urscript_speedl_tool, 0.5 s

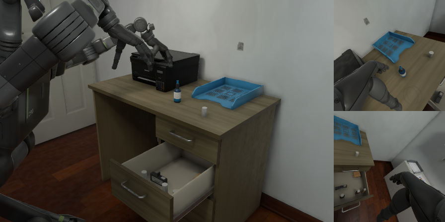R -114 227 916, 0 100 0, 100 0 2, 96, tips 15 -12 123, 21 106 124, 4 106 125, -13 107 122, -28 104 102. L -31 347 1432, 0 96 -27, -90 -12 -43, 96, tips 15 12 123, 21 -106 124, 4 -106 125, -13 -107 122, -28 -104 102. Camera 884, 0 39 92, 100 0 0

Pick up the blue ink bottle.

speedl(in_tool([0.000, 0.000, 0.000, 0.00, 0.00, 0.00]), a=5) # right
rq_move(0) # right
set_thumb([0.000, 0.000, 0.000]) # right
set_index([0.000, 0.000, 0.000]) # right
set_middle([0.000, 0.000, 0.000]) # right
set_ring([0.000, 0.000, 0.000]) # right
set_little([0.000, 0.000, 0.000]) # right
speedl(in_tool([0.082, -0.089, -0.011, 0.11, -0.27, -0.10]), a=5) # left
rq_move(0) # left
set_thumb([0.000, 0.000, 0.000]) # left
set_index([0.000, 0.000, 0.000]) # left
set_middle([0.000, 0.000, 0.000]) # left
set_ring([0.000, 0.000, 0.000]) # left
set_little([0.000, 0.000, 0.000]) # left
